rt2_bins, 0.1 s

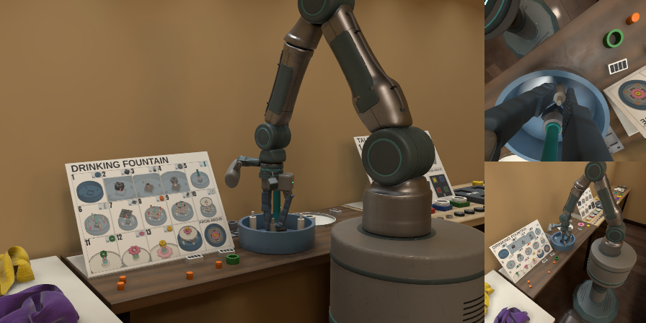R 414 22 76, 3 2 -100, 86 51 3, 18. Base. Camera -619 1073 470, 73 -67 -14, -68 -74 -1

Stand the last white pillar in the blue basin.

0 128 128 128 128 128 128 175 128 128 128
